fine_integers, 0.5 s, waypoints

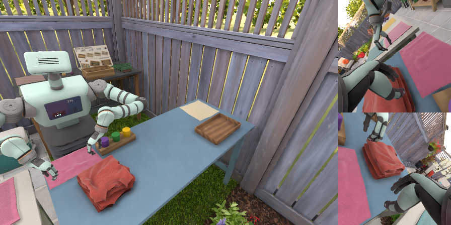R 486 -178 99, 3 3 -100, 83 55 4, 29, tips 13 19 104, 18 59 105, 4 60 105. L 465 40 113, -3 5 -100, -29 95 5, 28, tips 13 -19 104, 18 -60 105, 4 -60 105. Base. Camera 1196 -115 775, -62 57 -53, 66 75 4
48626,-17845,9852,14774,27565,608,2864,1259,1862,10399,1775,5945,10536,360,6028,10525,46530,3966,11350,4615,-30833,-766,2846,1299,-1868,10415,1778,-5978,10519,359,-5970,10527,0,0,0

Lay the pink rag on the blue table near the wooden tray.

47122,-16920,7122,17443,26078,111,2887,1274,1848,10399,1773,5989,10563,360,5976,10600,44715,3965,8180,-4487,-31042,-79,2815,1315,-1854,10415,1807,-5993,10517,355,-5962,10530,2,2,-4
